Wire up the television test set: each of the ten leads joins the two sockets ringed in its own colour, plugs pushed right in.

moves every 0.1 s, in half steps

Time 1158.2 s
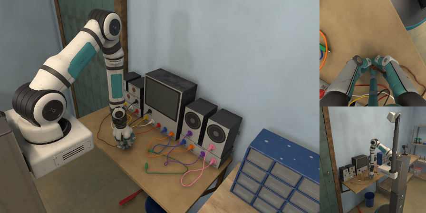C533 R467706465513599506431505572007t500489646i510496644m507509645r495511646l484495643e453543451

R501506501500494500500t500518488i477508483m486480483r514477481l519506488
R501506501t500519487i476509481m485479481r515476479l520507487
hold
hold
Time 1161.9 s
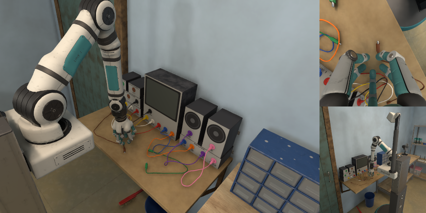C533 R467694465513599507429504571036t500475646i525492647m515521647r484521647l475492647e450533445

R500478497
hold
hold
hold
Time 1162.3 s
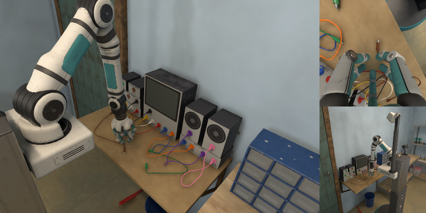C533 R467692465513599507429504571036t500475646i525492647m515521647r484521647l475492647e448530443

hold
R500498497499504501500
R501498496500512503500
R501498496503524506500
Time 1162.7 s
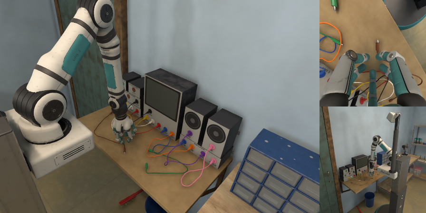C533 R467692465512599506434503575036t500475646i525492647m515521647r484521647l475492647e449530443

R500500497505534509500
R500500497507532507500
R501498496504522504500
R500498497503518503500
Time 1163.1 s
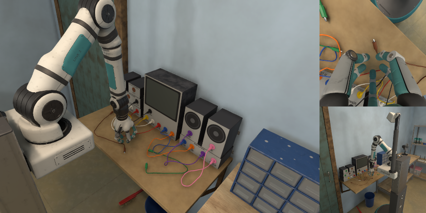C533 R467692465509599508451497587036t500475646i525492647m515521647r484521647l475492647e450530442

R499500496504518504500
R500500494503516506500
R501498496503512503500
R500498497501508501500
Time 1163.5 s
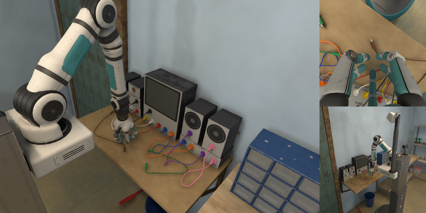C533 R467692465507599509461494592036t500475646i525492647m515521647r484521647l475492647e451530441

hold
hold
hold
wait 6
R500500497500504500500
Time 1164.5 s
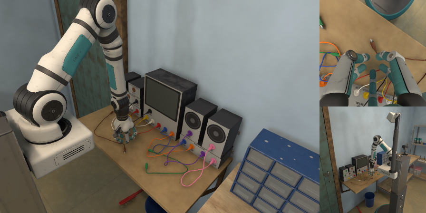C533 R467692465507599509462494593036t500475646i525492647m515521647r484521647l475492647e451530441

R500500497501508501500
R500500497503510503500
R500498497503510503500
R500498497503512503500
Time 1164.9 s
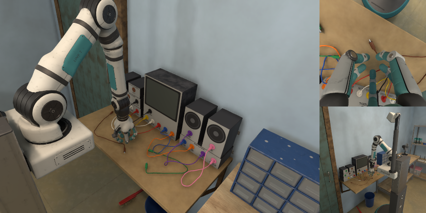C533 R467692465506599510470492595036t500475646i525492647m515521647r484521647l475492647e452531441

R500498497500512503500
R500498497500510503500
R500498497501510504500
R501498496501510504500
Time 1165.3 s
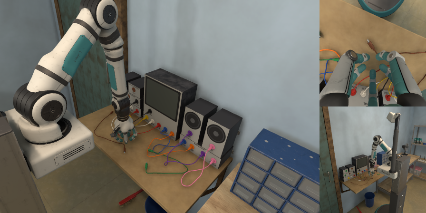C533 R467692465505599511478490597036t500475646i525492647m515521647r484521647l475492647e452531441

R501498496499512504500
R500498497500516506500e504500499
R501498499504534510500
R499494493507554516500
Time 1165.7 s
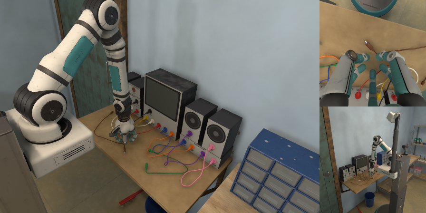C533 R467693465502599511495489599036t500475646i525492647m515521647r484521647l475492647e453532441

R502488493508568517500
R502498493508564514500
R501500496508560514500
R501500496508560514500
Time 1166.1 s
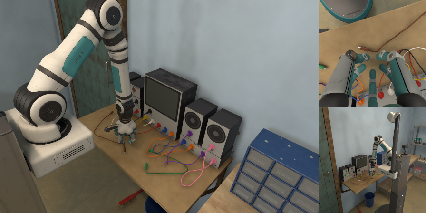C533 R468692465497598518545486588036t500475646i525492647m515521647r484521647l475492647e456531438

R500498494510560513500
R500498494510558513500
R500498494510558513500
R500500494508558511500
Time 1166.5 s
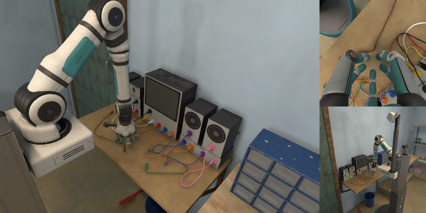C533 R468692464497596526580487558036t500475646i525492647m515521647r484521647l475492647e459531436

R500500497508558509500
R499498496508560509500
R499498496508560509500
R500498494508558506500
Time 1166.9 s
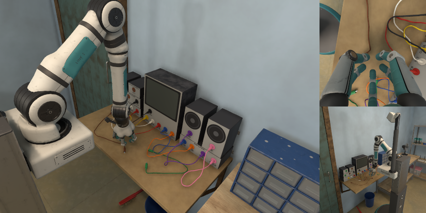C533 R468692464504595532598490516036t500475646i525492647m515521647r484521647l475492647e459531437

R499498496508558503500
R499498496508558500500
R499500496507556499500
R499500496507556496500
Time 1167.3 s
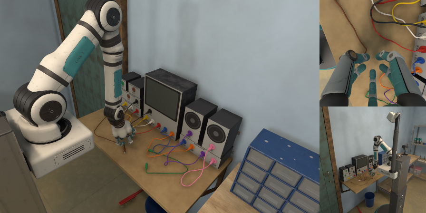C533 R468692464518593532596491472036t500475646i525492647m515521647r484521647l475492647e456532440

R499500496507554493500
R499498499507554490500
R499498499507552487500
R499500496507552485500
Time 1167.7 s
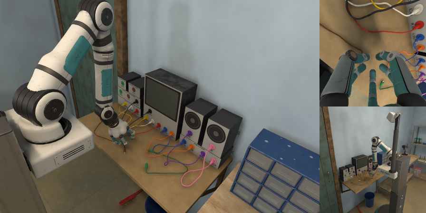C533 R468692464537589526576487436036t500475646i525492647m515521647r484521647l475492647e447534448

R499500496507550482500
R500500497507550479500
R499502496509550478500
R499502496510548476500
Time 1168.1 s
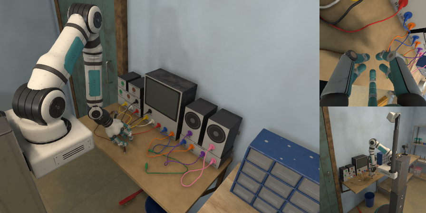C533 R469693463558580513544483412036t500475646i525492647m515521647r484521647l475492647e435540457

R499500496512548475500
R499500496513550476500
R499502499515552478500
R499502499516554479500
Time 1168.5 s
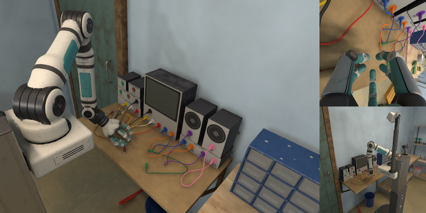C533 R469693463573568495504489401036t500475646i525492647m515521647r484521647l475492647e424547464

R500502497516554482500
R501502499517556483500
R501502499519556485500
R501502499517556486500
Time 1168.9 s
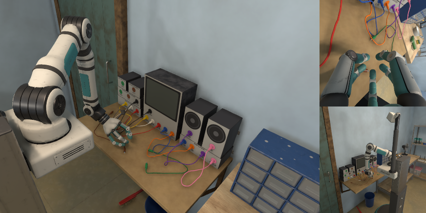C533 R469693462574561472462504408036t500475646i525492647m515521647r484521647l475492647e421553467

R503502497517558489500
R503502497517560492500
R503502497516560493500
R503502497514560495500
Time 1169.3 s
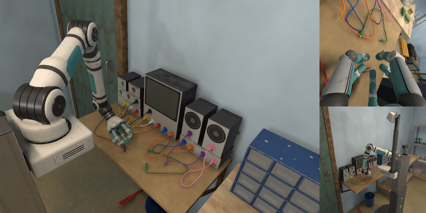C533 R469694462560562448426518435036t500475646i525492647m515521647r484521647l475492647e427557468

R501504499513560496500
R503504497513560496500
R503504497511560497500
R503504497510556502500
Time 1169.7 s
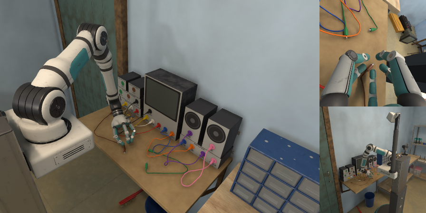C533 R469696461533566433406524477036t500475646i525492647m515521647r484521647l475492647e436559467

R501506496507548502500
R501506496504536501500
R501502496503522500500
R501500496503510500500
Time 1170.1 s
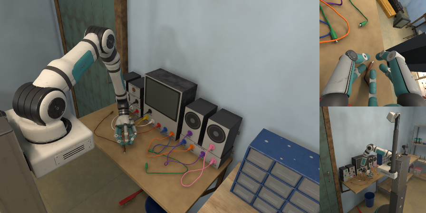C533 R468697461516568429403524501036t500475646i525492647m515521647r484521647l475492647e443561466

hold
hold
hold
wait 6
R499498496500502500500t500501501i497501500m499498500r501498500l502500500
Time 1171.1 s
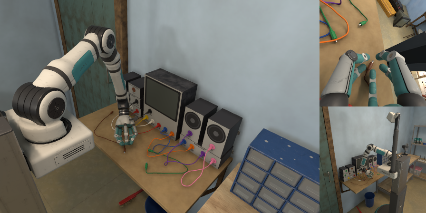C533 R468697461516569429403523501036t500475646i525492647m515521647r484521647l475492647e444561466

R496500496500504500500t500505501i495502500m497496500r503495500l505501500
R496502496501504501500t500508500i494502500m495493500r505493500l508502500
R496502496501504501500t500506500i494502500m497496500r503496500l505502500
R496504496500504500500t500505500i494502500m497496500r504495500l505502500
